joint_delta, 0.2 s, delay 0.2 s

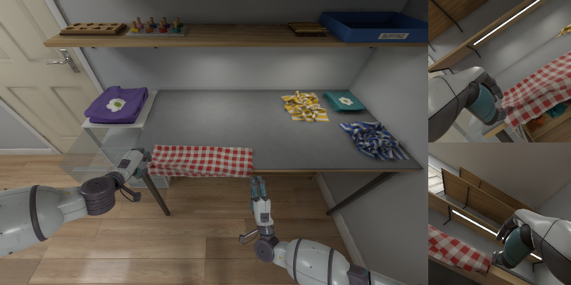R joints 25 44 -71 96 -110 -84 134, 517 -173 815, 99 8 -7, 7 0 100, 31, tips 21 32 153, 30 83 155, 6 84 155. L joints 44 74 -69 128 -21 -48 96, 572 296 877, 46 -5 -89, -88 8 -46, 26, tips 22 -35 153, 30 -81 155, 6 -81 154. Torso joints 522. Base. Head 0 49. Camera 162 0 1494, 66 0 -75, 0 -100 0

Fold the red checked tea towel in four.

R500500500500500500500499t500500500i500500500m500500500 L611479485477822478291501t500500500i500500500m500500500 B500500500 E499500
